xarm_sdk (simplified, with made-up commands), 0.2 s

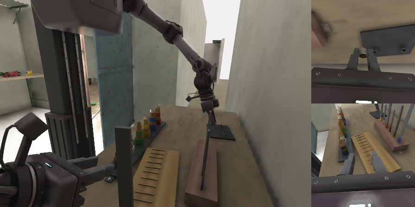R 305 -295 161, 16 91 -37, 98 -18 0, 38. L 536 248 82, 34 -2 -94, 11 99 2, 19. Base. Camera 505 -512 379, -33 90 -28, 94 34 2
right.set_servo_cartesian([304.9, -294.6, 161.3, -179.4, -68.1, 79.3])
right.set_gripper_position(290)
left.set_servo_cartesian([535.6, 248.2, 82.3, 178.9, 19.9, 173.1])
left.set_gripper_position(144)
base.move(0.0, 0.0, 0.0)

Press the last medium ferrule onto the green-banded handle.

right.set_servo_cartesian([305.1, -294.7, 161.2, -179.4, -68.0, 79.3])
left.set_servo_cartesian([490.6, 221.7, 90.9, 179.2, 19.0, 164.2])
left.set_gripper_position(0)
